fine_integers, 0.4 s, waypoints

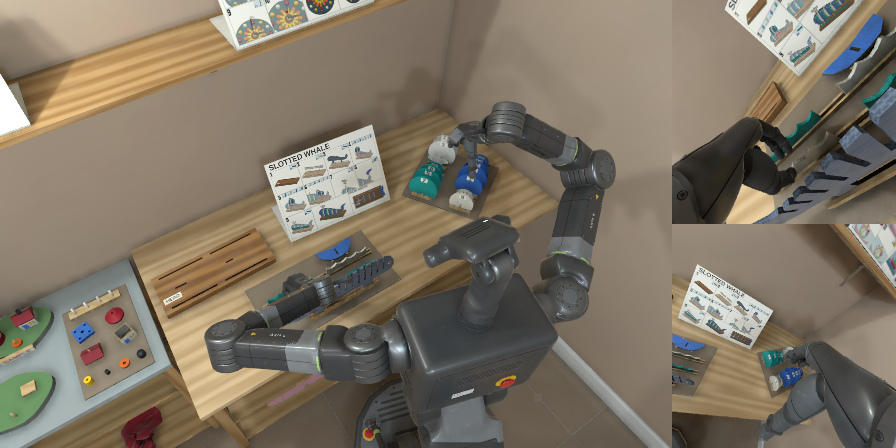R 408 -156 517, 0 1 -100, 100 0 0, 96, tips 15 -12 123, 21 106 124, 4 106 125, -13 107 122, -28 104 102. L 389 330 71, 0 27 -96, -96 -26 -7, 20, tips 15 -29 124, 24 -64 126, 6 -64 125, -10 -41 66, -21 -39 60. Base. Camera -350 347 1360, 60 -13 -79, -26 -96 -4
40795,-15600,51658,-22206,-22166,-60,9600,1492,-1203,12306,2112,10564,12425,394,10632,12533,-1256,10667,12163,-2816,10435,10223,38899,33045,7129,-23291,17578,2435,1952,1520,-2942,12447,2386,-6406,12551,581,-6381,12545,-964,-4054,6585,-2074,-3890,5964,0,0,0

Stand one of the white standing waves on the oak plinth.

40783,-15603,51664,-22204,-22162,-60,9600,1492,-1200,12307,2112,10562,12425,393,10631,12533,-1256,10666,12164,-2816,10434,10224,38965,32906,6088,-23247,17526,2296,1351,1520,-3442,12446,2386,-5906,12551,581,-5881,12545,-967,-4058,6558,-2101,-3880,5952,1,0,0
